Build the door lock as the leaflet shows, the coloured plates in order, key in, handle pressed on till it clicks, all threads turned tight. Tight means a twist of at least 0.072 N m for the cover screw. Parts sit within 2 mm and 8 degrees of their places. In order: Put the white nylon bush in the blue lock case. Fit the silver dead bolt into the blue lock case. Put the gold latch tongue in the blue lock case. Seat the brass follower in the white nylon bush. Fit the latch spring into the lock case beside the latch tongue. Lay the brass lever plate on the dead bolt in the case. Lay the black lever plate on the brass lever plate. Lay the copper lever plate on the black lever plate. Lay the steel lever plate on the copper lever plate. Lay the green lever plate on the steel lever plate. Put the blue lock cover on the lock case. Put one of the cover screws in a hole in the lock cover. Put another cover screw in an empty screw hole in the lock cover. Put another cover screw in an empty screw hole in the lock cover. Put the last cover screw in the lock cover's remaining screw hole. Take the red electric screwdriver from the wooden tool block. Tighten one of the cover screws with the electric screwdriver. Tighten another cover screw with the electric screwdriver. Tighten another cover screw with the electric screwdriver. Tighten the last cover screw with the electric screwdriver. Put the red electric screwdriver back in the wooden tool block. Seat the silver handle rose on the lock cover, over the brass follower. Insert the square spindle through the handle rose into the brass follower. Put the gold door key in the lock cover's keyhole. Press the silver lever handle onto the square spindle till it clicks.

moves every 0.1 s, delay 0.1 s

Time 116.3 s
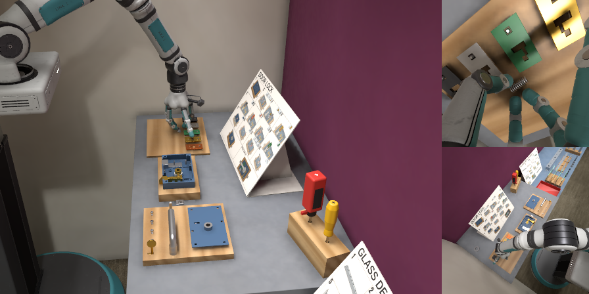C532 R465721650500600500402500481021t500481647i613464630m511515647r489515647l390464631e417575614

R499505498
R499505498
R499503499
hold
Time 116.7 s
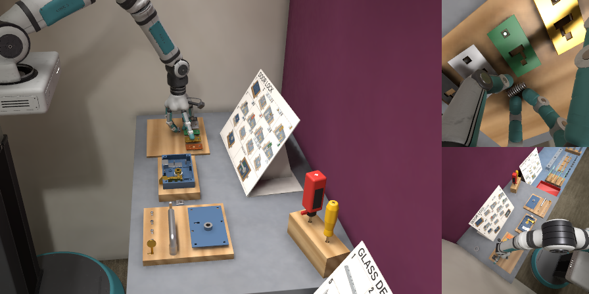C532 R465723649500600500402500481021t500481647i613464630m511515647r489515647l390464631e417577614

hold
R499488500
R498479502
R497483505
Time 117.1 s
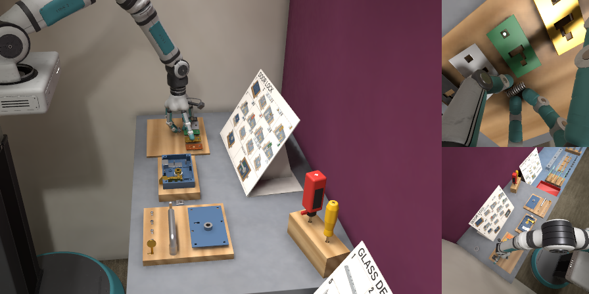C532 R465722649500600500402500481021t500482647i613464630m511515647r489515647l390464631e417576614

R495496506500501500500
hold
hold
hold
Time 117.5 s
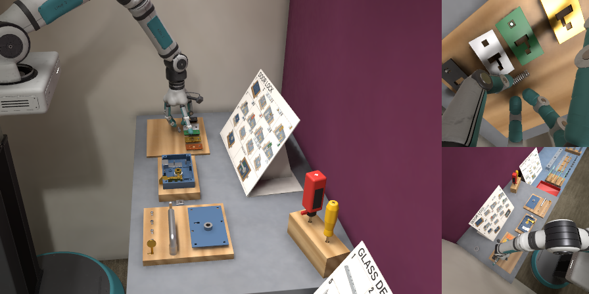C532 R464718651500600500402500481021t500482647i613464630m511515647r489515647l390464631e415574614

hold
R499499499
hold
R499500498
R500501497
R500502495
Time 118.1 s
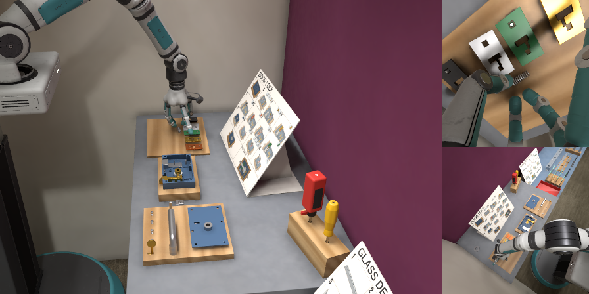C532 R464719651500600500402500481021t500482647i613464630m511515647r489515647l390464631e415574614

R501503495
R500503495500499500500
R500503495
R500503495
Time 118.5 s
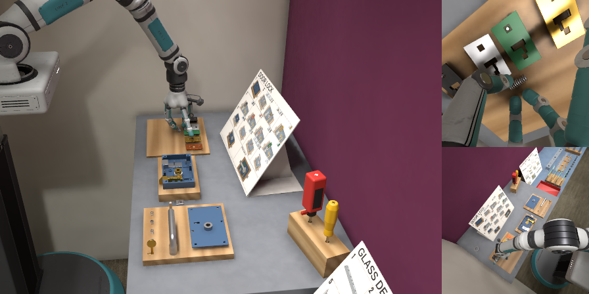C532 R464720650500600500402500481021t500482647i613464630m511515647r489515647l390464631e416575614

R500504496
R500505498
R499505499
R499504499t500499500
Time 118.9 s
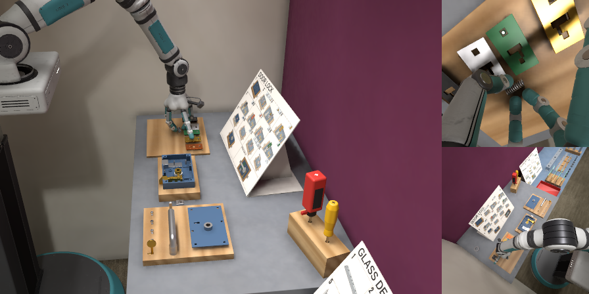C532 R465722649500600500402500481020t500482646i613464630m511515647r489515647l390464631e417576614

hold
R499498500t500497501
Rt500496502
Rt500496502
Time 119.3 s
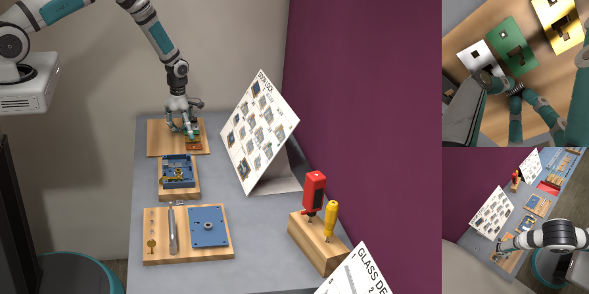C532 R465722648500600500402500481019t500483645i613464630m511515647r489515647l390464631e417576614

hold
R499500499
hold
R499500499t500502501m498497500r502497500l498499498
Rt500504501m497496500r503496500
R498500499t500504500m497496500r503496500
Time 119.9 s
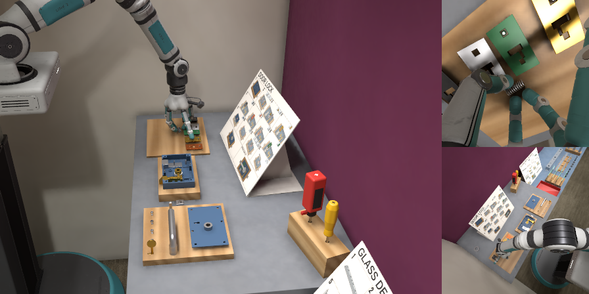C532 R465722649500600500402500481019t500482646i613464630m510514647r490515647l390464631e417576614

R498500499t500505500m497496500r503495500
Rt500505500m497496500r503495500
Rt500505500m497496500r503495500
Rt500502499m499498499r502498499
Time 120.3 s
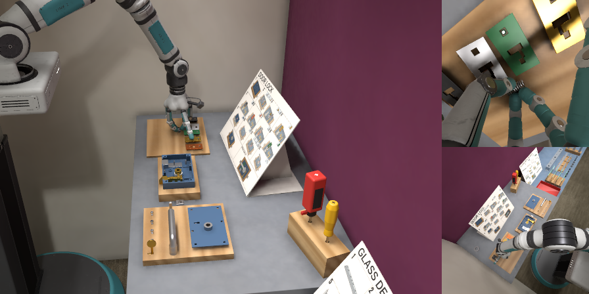C532 R465722649500600500402500481009t500488647i613464630m507510647r493510648l389464631e417576614

Rt500504497i498500501m497497497r503496497l500500499
Ri497501503l502501501
Ri496501503l502501502
Rt500503498i494502505m498498498l501500501
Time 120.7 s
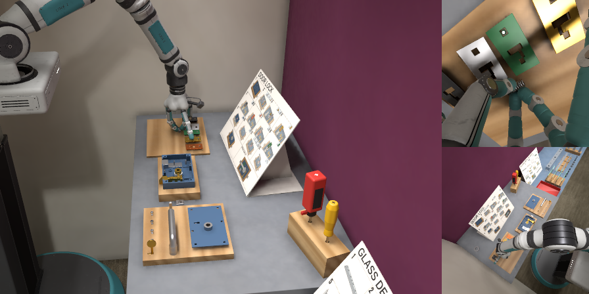C532 R465722649500600500402500481006t500489647i611464631m507509647r493509647l392465633e417576614

hold
Ri495502504
Ri496501503
Rt500501500
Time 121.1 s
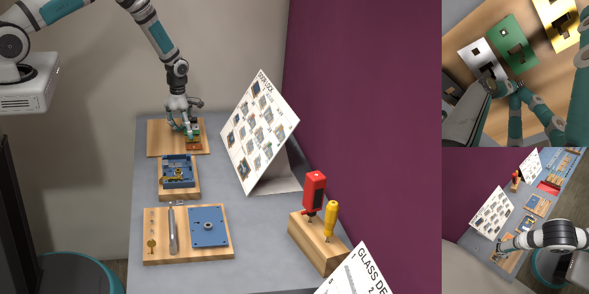C532 R465722649500600500402500481005t500490645i605466636m507508646r494508647l393465635e417576614

hold
hold
hold
hold
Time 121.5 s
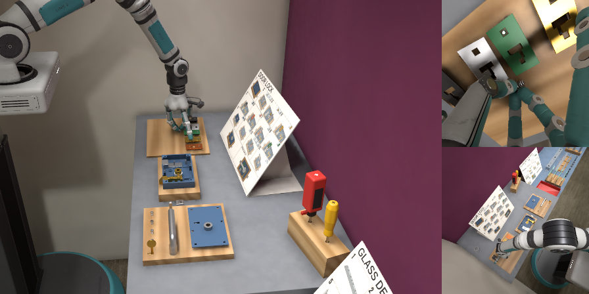C532 R465722649500600500402500481005t500490646i603467638m507508646r494508647l393465635e417576614

hold
R499499499
R499497499
R499494499
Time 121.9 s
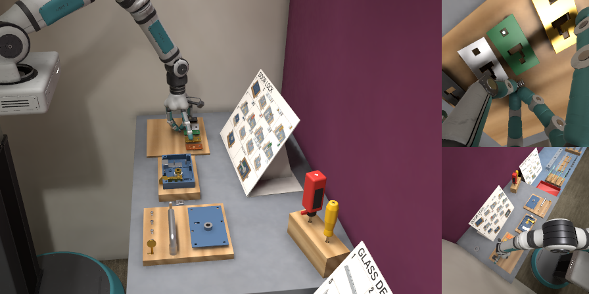C532 R465722649500600500402500481005t500490646i603467638m507508646r494508647l393465635e417576614

R499490499
R499482497500503500500t500501499i499500500l501500500
R500472495500507501500
R501472492500508501500t500501501i511497491m498500501r502498500l494498494
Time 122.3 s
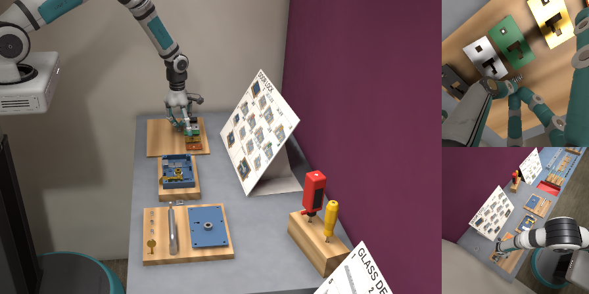C532 R465716648500600500401500483003t500492645i602467638m507507646r494507646l394465635e416573613

R501484494500505500500t500502502m497498501r504496503
R500496497
R499500499t500504500m495495502r505496500
Rt500503499i500499500m496497499r506494497l499500500
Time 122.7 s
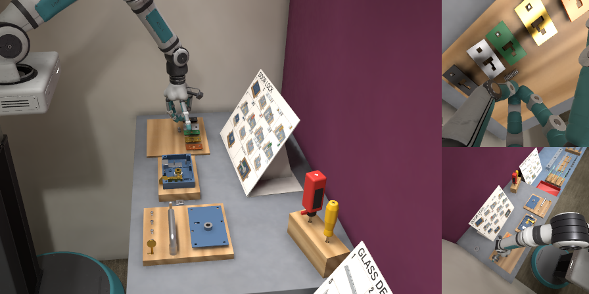C532 R465711647500600500401500490001t500493647i612464630m507507648r494506651l388463630e414567610

Rt500504498i496501503m495496496r507493496l502501502
R499502499500499500500t500501498i496501503m499501497r505496497l502501502
R498508500500497500500t500495499i499500501m502507499r500503498l501501501
R498512502501496500500t500488501i503499497m503508499r496509498l498500498
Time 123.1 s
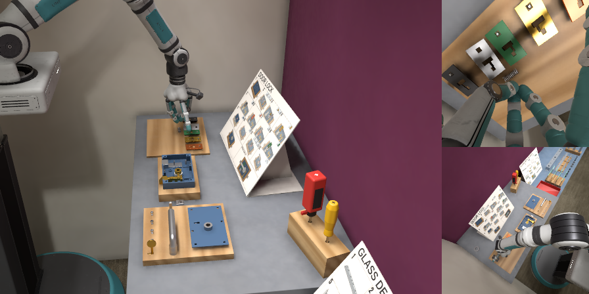C532 R465712647500600499401499489000t500493647i609465632m508506648r495504650l390464631e414568610

R498513502501496500500t500489500i503499497m503508498r494511498
R498512501t500493500r493511500
R498512500500499499500r496506499
R499509500
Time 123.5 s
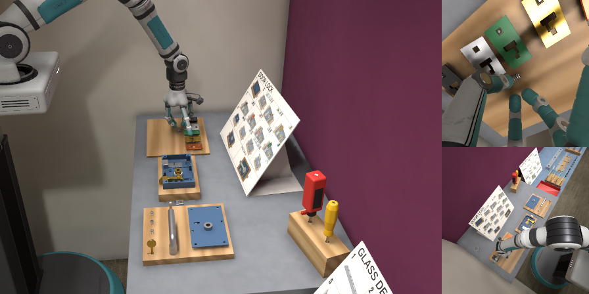C532 R464718648499600500401499484019t500482647i612463629m510514646r489514648l388464629e416572612

R499508499
R499506499
R499504499
R498502499
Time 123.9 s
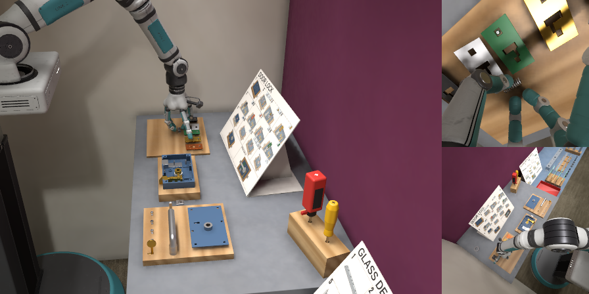C532 R464721648500600500401500484021t500482646i612463629m511515646r489515647l388464629e417575613

R497501499
R495501498
R494502498
R494501498
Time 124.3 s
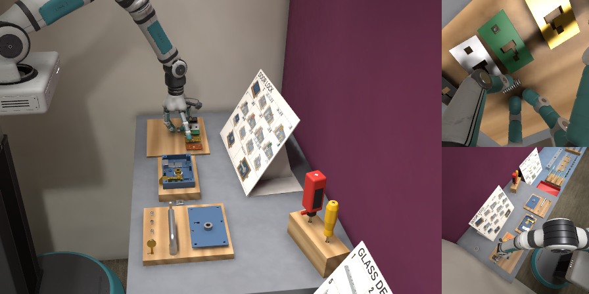C532 R463722648500600500401500484021t500482646i612463629m511515646r489515647l387464629e417575613

R494501498
R494500498
hold
R498499498
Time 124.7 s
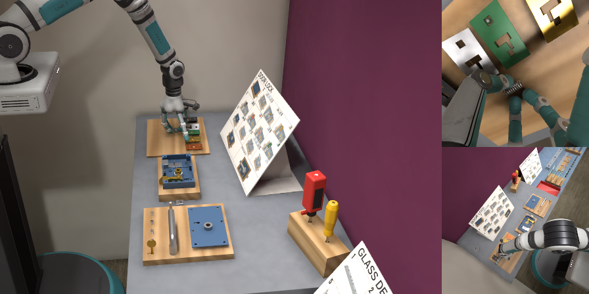C532 R461723647500600500401500484021t500482646i612463629m511515646r489515647l387464629e416575614

hold
R499499499
hold
hold
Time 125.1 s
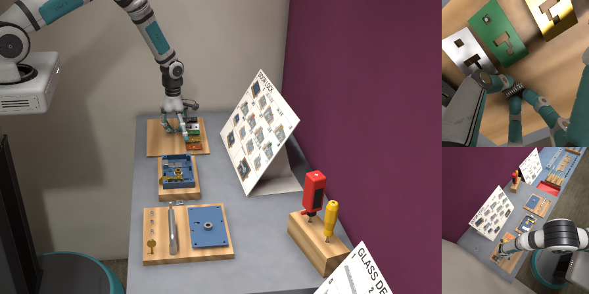C532 R461723647500600500401500484021t500482646i612463629m511515646r489515647l387464629e416575614

hold
R500499499500501500500
R501499499500503500500
hold
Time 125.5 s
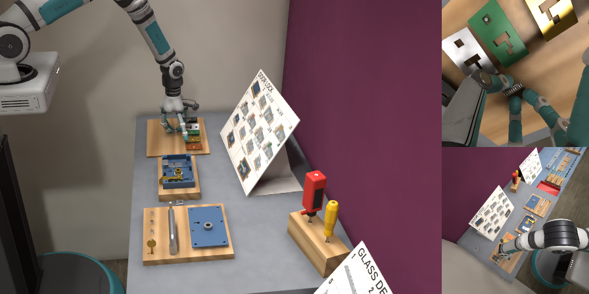C532 R461723647500600500401500485021t500482646i612463629m511515646r489515647l387464629e416575614

R500499499
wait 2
Rt500503500m498498500r502497500
Rt500505500m498497500r503496500
Rm498497500r503496500
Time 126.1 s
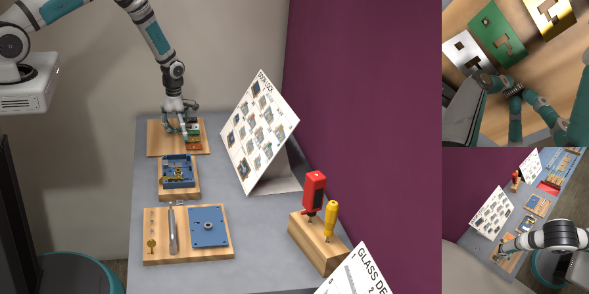C532 R461723647500600500401500487018t500483647i612463629m510514646r490514647l387464629e416575614

Rt500505500m497496500r503495500
Rt500505500r503495500
Rt500501499m500500499r501499499
Rt500503497i499501501m499498498r502497497l501500502
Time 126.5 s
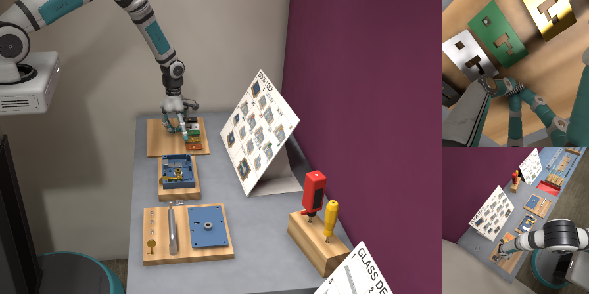C532 R461723647500600500401500486011t500487648i612463629m508512647r492511648l387464629e416575614

Ri498501503l503501503
Rt500505498i497501503m499497499r503496498l505501504
Ri495501504l506502505
Ri494502505l506502505
